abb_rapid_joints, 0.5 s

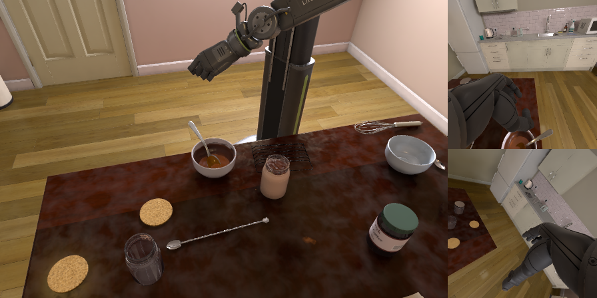R joints 144 -1 -128 58 -54 70 -133, 585 22 724, 0 0 -100, 100 0 0, 81, tips 13 -10 103, 18 89 104, 3 90 105, -11 90 102, -24 88 86. L joints 110 70 -140 116 57 -11 80, 489 222 344, -1 -59 -81, -100 2 0, 15, tips 14 -20 91, 14 -59 91, 5 -37 62, -8 -34 55, -18 -33 50. Torso joints 910. Camera 875 815 743, -44 -57 -69, -80 61 1
T_ROB_R: MoveAbsJ [143.5,-1.4,-127.7,57.7,-53.6,69.6,-133.3], vmax, fine, tool0;
T_ROB_R: g_MoveTo 80.6;
T_ROB_R: Set_thumb [12.5,-10.3,103.3];
T_ROB_R: Set_index [17.8,89.0,104.3];
T_ROB_R: Set_middle [3.3,89.6,105.3];
T_ROB_R: Set_ring [-10.6,89.9,102.2];
T_ROB_R: Set_little [-23.7,87.8,85.8];
T_ROB_L: MoveAbsJ [110.3,69.6,-139.6,115.8,57.0,-11.0,79.6], vmax, fine, tool0;
T_ROB_L: g_MoveTo 15.1;
T_ROB_L: Set_thumb [14.0,-20.0,90.9];
T_ROB_L: Set_index [14.1,-58.5,91.2];
T_ROB_L: Set_middle [5.3,-36.8,62.0];
T_ROB_L: Set_ring [-8.0,-33.8,55.1];
T_ROB_L: Set_little [-17.6,-32.7,49.6];
Set_torso [909.6];

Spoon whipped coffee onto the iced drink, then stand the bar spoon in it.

T_ROB_R: MoveAbsJ [143.5,-1.5,-127.7,57.6,-53.6,69.7,-133.4], vmax, fine, tool0;
T_ROB_L: MoveAbsJ [110.4,69.7,-139.7,115.9,57.1,-11.1,79.6], vmax, fine, tool0;
T_ROB_L: g_MoveTo 49.1;
T_ROB_L: Set_thumb [14.0,2.4,103.9];
T_ROB_L: Set_index [15.4,-83.2,104.5];
T_ROB_L: Set_middle [3.2,-60.2,97.8];
T_ROB_L: Set_ring [-9.6,-47.8,89.4];
T_ROB_L: Set_little [-17.6,-36.7,73.3];
